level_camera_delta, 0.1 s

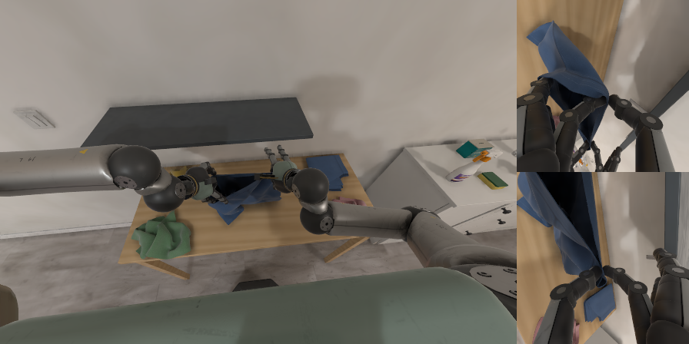R 51 472 363, -26 69 68, 0 -70 71, 0, tips 0 -10 146, 23 78 145, 0 6 148, -23 87 142. L -149 472 340, 17 71 68, -20 -65 73, 0, tips 0 16 145, 23 -77 146, 0 0 145, -23 -87 142. Base. Head -6 52. Camera 803, 0 79 61, 100 0 0

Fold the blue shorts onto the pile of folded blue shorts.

R500502500497500499500t500529482i500501500m500458469r500502499 L499501499495499502500t500475487i500499500m500532476r500498498 E500499
